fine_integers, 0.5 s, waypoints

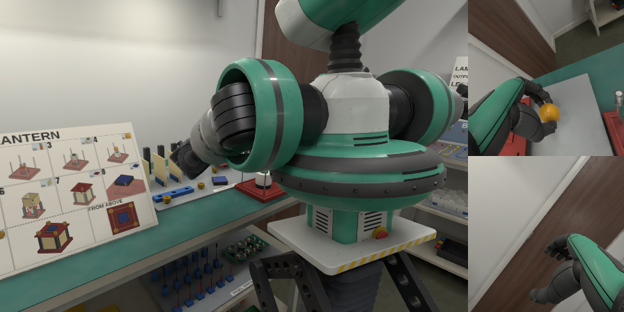R 567 -382 331, 64 -1 -77, 77 0 64, 71, tips 15 4 125, 21 90 125, 4 90 125, -12 90 122, -27 91 109. L 584 -85 58, 0 0 -100, -58 81 0, 27, tips 15 -26 124, 24 -68 125, 6 -68 125, -10 -40 58, -21 -40 52. Base. Camera -358 428 416, 86 -41 -30, -42 -91 4
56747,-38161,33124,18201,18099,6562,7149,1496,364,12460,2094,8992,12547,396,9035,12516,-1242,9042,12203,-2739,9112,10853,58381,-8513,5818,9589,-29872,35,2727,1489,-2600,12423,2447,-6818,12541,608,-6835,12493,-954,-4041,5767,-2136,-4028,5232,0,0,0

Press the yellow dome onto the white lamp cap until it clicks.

56702,-38118,33175,18197,18092,6557,7152,1546,461,12425,2093,9010,12546,399,9052,12518,-1238,8975,12197,-2765,9285,10834,51590,-7319,16105,9570,-29854,-2,1185,1989,-6200,10923,2147,-4818,11841,508,-5135,11793,-1021,-4316,5580,-2142,-4114,5075,-2,1,-1
